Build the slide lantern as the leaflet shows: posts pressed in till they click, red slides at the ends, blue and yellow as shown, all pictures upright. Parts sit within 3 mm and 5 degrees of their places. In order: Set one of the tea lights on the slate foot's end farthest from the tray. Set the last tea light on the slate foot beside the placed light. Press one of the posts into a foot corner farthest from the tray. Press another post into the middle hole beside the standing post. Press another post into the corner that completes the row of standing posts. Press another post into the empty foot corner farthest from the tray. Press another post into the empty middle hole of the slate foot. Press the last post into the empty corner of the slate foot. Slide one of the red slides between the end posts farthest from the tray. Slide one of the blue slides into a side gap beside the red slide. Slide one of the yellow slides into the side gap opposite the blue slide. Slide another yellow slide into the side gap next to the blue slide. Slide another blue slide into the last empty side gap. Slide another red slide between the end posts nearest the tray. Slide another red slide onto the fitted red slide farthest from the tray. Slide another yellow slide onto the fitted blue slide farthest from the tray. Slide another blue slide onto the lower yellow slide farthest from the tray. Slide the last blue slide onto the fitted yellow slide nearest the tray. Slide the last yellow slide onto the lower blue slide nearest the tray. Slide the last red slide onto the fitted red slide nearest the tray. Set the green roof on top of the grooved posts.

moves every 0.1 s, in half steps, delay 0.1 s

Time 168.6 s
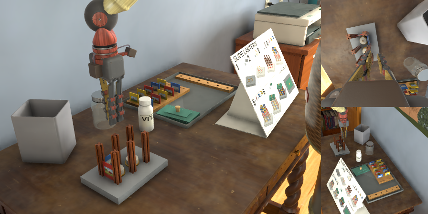C527 R462612467500600500434500575020e549484469

R531496605500532500500
R530496603500532500500
R531496605502532499500
R531494605502532499500
R532496606502532499500
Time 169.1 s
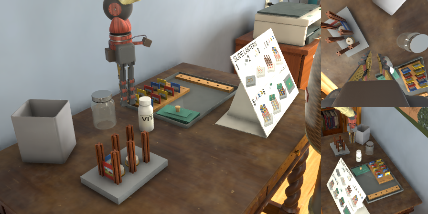C527 R469612495500600500459500591020e552478484

R531496605500530500500
R531496605501530502500
R531496605503532500500
R531496605502532499500
R531496605500532500500
